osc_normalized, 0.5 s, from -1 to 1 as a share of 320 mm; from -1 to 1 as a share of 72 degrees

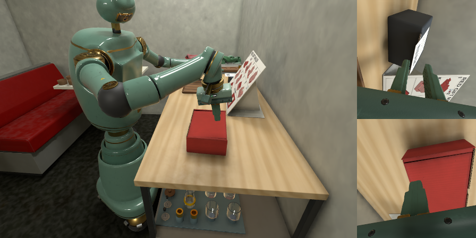R 571 -273 962, 17 16 -97, -99 1 -17, 0. L 613 549 891, 94 -22 -25, 25 -2 97, 25. Base. Camera 543 -885 1300, -16 85 -50, 99 17 -4

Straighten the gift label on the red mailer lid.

[0.000, 0.000, 0.000, 0.000, 0.000, 0.000, 1.00, 0.077, -0.018, -0.009, -0.003, -0.007, -0.002, 1.00, 0.000, -0.001, 0.001]
